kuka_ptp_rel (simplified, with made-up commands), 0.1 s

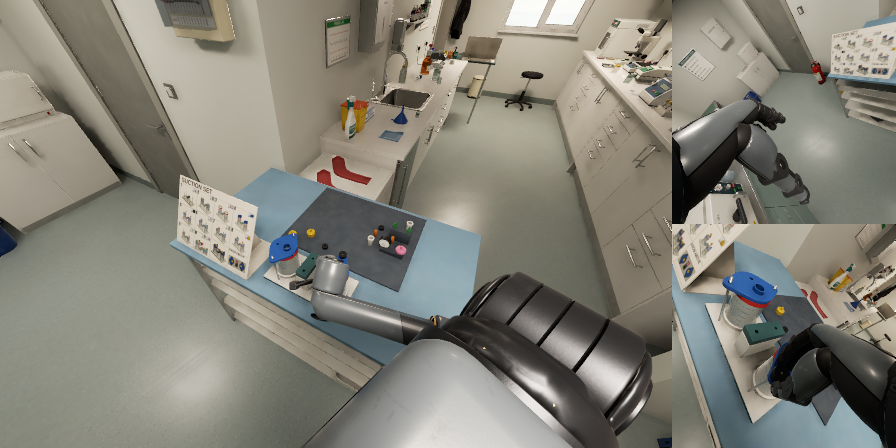R joints -10 33 -29 115 -12 -76 72, 457 -273 167, 0 0 -100, 84 -55 0, 28, tips 16 24 123, 26 69 124, 6 69 125, -14 42 57. L joints -24 71 65 127 90 -97 16, 371 481 600, 0 0 -100, -100 0 0, 96, tips 17 13 122, 29 -106 123, 6 -107 125, -18 -107 121. Torso joints 928. Base. Head -38 45. Camera 114 -50 825, 56 -44 -71, -62 -79 0

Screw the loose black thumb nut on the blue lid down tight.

R: GRIP(37.3)
R: SET_index({index_x -0.3, index_y -1.0, index_z 0.1})
